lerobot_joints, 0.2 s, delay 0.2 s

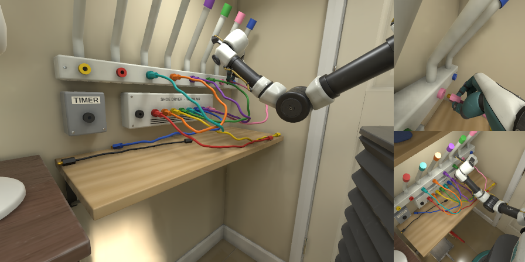R joints 53 21 81 -40 -97 81, 572 -535 1033, 39 -38 -84, -24 -92 31, 4, tips 17 34 124, 15 60 125, 6 45 62, -10 43 55, -22 42 51. Torso joints 255. Base. Camera 299 355 979, 43 -88 -20, -89 -45 3
{"j1.pos": 53.5, "j2.pos": 21.3, "j3.pos": 80.8, "j4.pos": -40.0, "j5.pos": -96.6, "j6.pos": 80.9, "grip.pos": 4, "thumb_x.pos": 17.1, "thumb_y.pos": 34.1, "thumb_z.pos": 124.3, "index_x.pos": 15.5, "index_y.pos": 60.5, "index_z.pos": 125.2, "middle_x.pos": 6.1, "middle_y.pos": 45.0, "middle_z.pos": 62.3, "ring_x.pos": -10.1, "ring_y.pos": 43.3, "ring_z.pos": 55.3, "little_x.pos": -22.4, "little_y.pos": 42.0, "little_z.pos": 50.5, "t1.pos": 255.3, "forward.pos": 0.0, "left.pos": 0.0, "turn_left.pos": 0.0}

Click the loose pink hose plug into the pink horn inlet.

{"j1.pos": 54.0, "j2.pos": 20.6, "j3.pos": 77.6, "j4.pos": -41.9, "j5.pos": -94.1, "j6.pos": 83.4, "grip.pos": 0, "thumb_x.pos": 20.0, "thumb_y.pos": 52.9, "thumb_z.pos": 117.4, "index_x.pos": 18.5, "index_y.pos": 40.5, "index_z.pos": 117.2, "middle_x.pos": 6.0, "middle_y.pos": 45.2, "middle_z.pos": 62.7, "ring_x.pos": -10.2, "ring_y.pos": 43.5, "ring_z.pos": 55.2, "little_x.pos": -22.2, "little_y.pos": 42.0, "little_z.pos": 51.1, "t1.pos": 255.3, "forward.pos": 0.0, "left.pos": -0.2, "turn_left.pos": 0.0}
